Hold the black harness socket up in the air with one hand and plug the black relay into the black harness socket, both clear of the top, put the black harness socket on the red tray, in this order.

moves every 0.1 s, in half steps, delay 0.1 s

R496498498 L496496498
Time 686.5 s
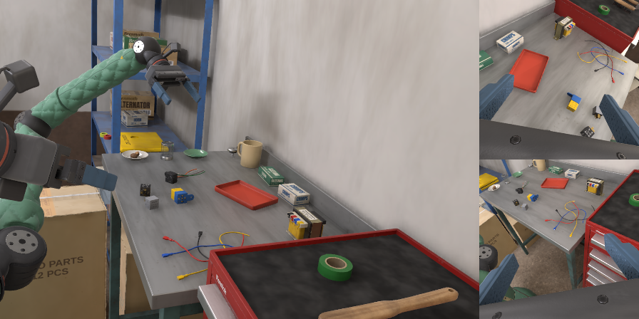C519 R450559380534547581593493464110e408643280 L466569565563555446436498423110e332614614

R496494498 L498492499
R496480498e502486501 L498480499e506482501
R498466499e502470501 L496466498e504466500
R496452500e504460502 L496452500e506456501
R496448498e504456505 L496446500e509452500
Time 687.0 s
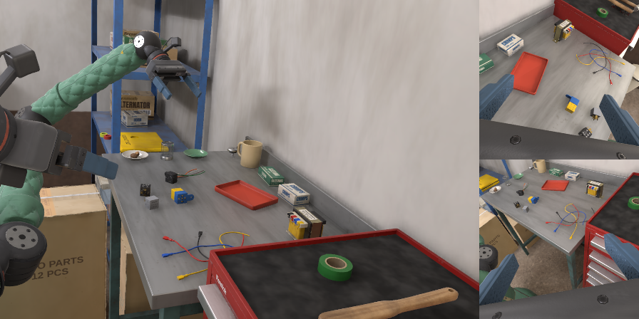C519 R450554380534547581593494464110e408639280 L466564565563555446436497423110e332611614

R496452498e504458502 L498452499e507452499
R496458498e502462501 L499456497e504456500
R496456498e502462501 L496454498e506456501
R497456501e502462501 L496456498e504458500
R497460501e502466501 L496460498e504460500
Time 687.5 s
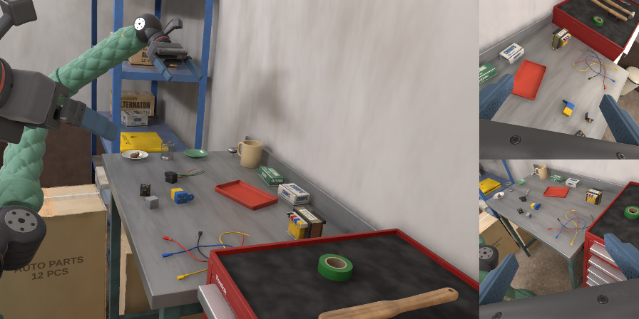C519 R450542380534547581593494464110e408627281 L466551565563555446436497423110e333599614

R496464498e502470501 L496464498e505462503
R496468498e503472499 L496466498e503464504
R496478498e501482498 L498478499e501472503
hold
L496496498
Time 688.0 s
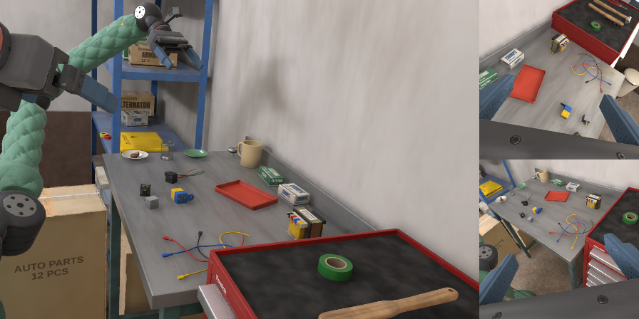C519 R450534380534547581593493464110e408618280 L466544565563555446436497423110e332590614

hold
hold
hold
L491510495504506502460e525522518
L487526491507510504460e540542530
L482542486511516506460e533542527
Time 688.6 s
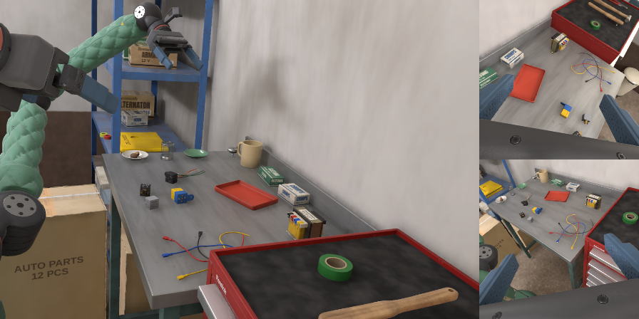C519 R450534380534547581593493464110e408618280 L465545565562556445435498424110e334591615

L476550481513520505460
R495498497 L470560475517524507472
L468570472519530510500
L467574473519530510500
L467576476519530510500
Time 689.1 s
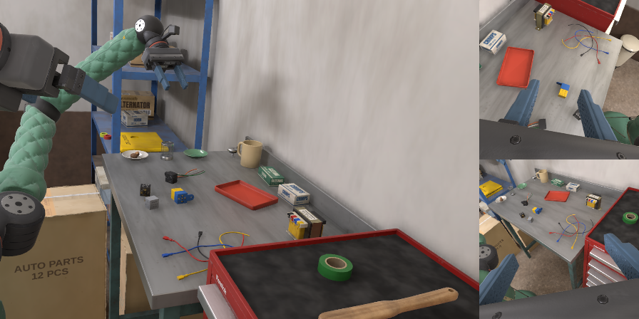C519 R450534380534547581593493464110e408618280 L459561560547567443421503439050e339602621

L467574478519530510500e516516508
L467574476519530510500
L466574475519530510500
L467578476519528510500
L469584477519528510500
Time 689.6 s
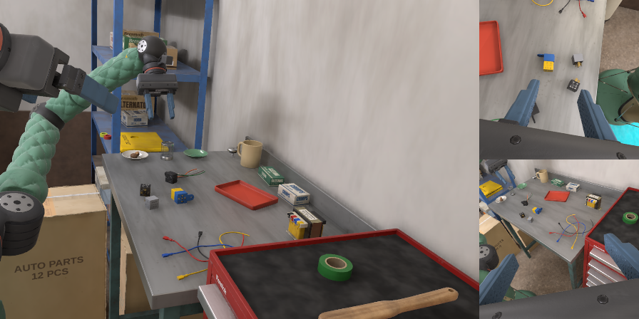C519 R450535380534547581593493464110e407618280 L451583553524581446406504465050e341609623

L472592476519528510500e509512505
L476594476514522507500
L481592476511516506500
L490578481507508504500
L496560486504504502500
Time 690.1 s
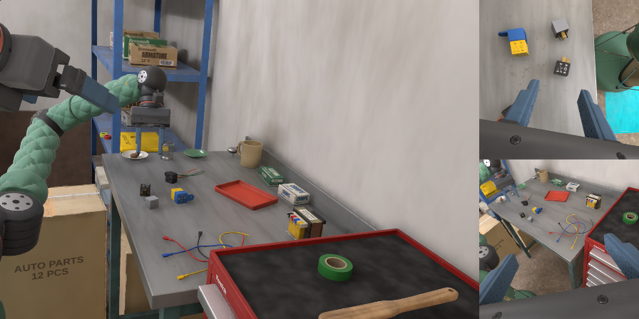C519 R450535380534547581593494464110e408618280 L444609547507589455401501487050e341616625

L498544490
L497528492
L497512496
hold
hold
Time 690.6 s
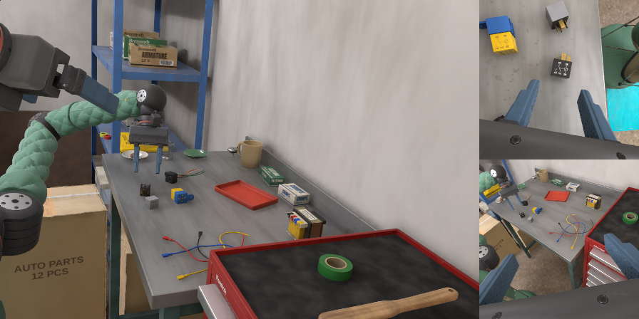C519 R450535380534547581593494464110e408618280 L444620545505590456401500489050e339618625

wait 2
L496496498
R495496497 L496494498
R493496496 L496494498
R495496497
hold
